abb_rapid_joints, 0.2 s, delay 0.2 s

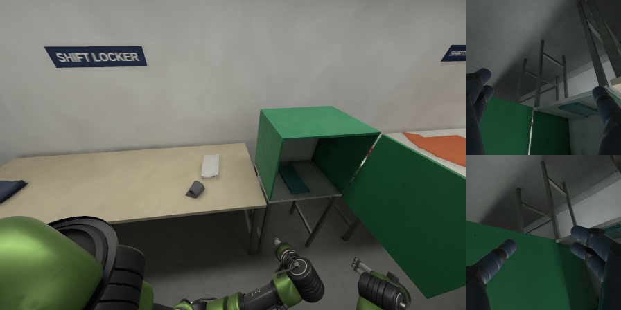R joints 14 -11 125 -36 -74 -77, 514 -377 931, 70 -7 -71, 18 98 7, 68, tips 0 -43 146, 12 42 147, -12 42 147. L joints -53 6 111 -52 -102 -69, 464 -89 932, 50 -24 -83, 44 90 0, 126, tips 0 72 145, 12 -71 146, -12 -71 146. Torso joints 622. Base. Head 22 36. Camera 113 31 1644, 75 30 -59, 37 -93 0
T_ROB_R: MoveAbsJ [13.5,-10.5,124.8,-36.3,-73.7,-77.5], vmax, fine, tool0;
T_ROB_R: g_MoveTo 67.6;
T_ROB_R: Set_thumb [0.0,-43.0,145.5];
T_ROB_R: Set_index [11.5,41.8,146.8];
T_ROB_R: Set_middle [-11.5,41.7,146.6];
T_ROB_L: MoveAbsJ [-53.1,5.9,111.2,-51.8,-102.2,-69.0], vmax, fine, tool0;
T_ROB_L: g_MoveTo 125.6;
T_ROB_L: Set_thumb [0.0,71.9,145.2];
T_ROB_L: Set_index [11.5,-71.1,146.3];
T_ROB_L: Set_middle [-11.5,-70.6,146.3];
Set_torso [622.2];
Set_base [0.0,0.0,0.0];
Set_head [21.9,36.1];

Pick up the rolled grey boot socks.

T_ROB_R: MoveAbsJ [13.1,-10.5,124.8,-36.7,-73.8,-77.2], vmax, fine, tool0;
T_ROB_R: g_MoveTo 68.1;
T_ROB_R: Set_thumb [0.0,-42.8,145.5];
T_ROB_R: Set_index [11.5,42.4,146.8];
T_ROB_R: Set_middle [-11.5,42.5,146.7];
T_ROB_L: MoveAbsJ [-52.7,5.8,111.4,-51.4,-102.0,-69.0], vmax, fine, tool0;
T_ROB_L: g_MoveTo 125.4;
T_ROB_L: Set_thumb [0.0,71.2,145.3];
T_ROB_L: Set_index [11.5,-71.0,146.4];
T_ROB_L: Set_middle [-11.5,-70.3,146.4];
Set_base [2.3,5.0,0.8];
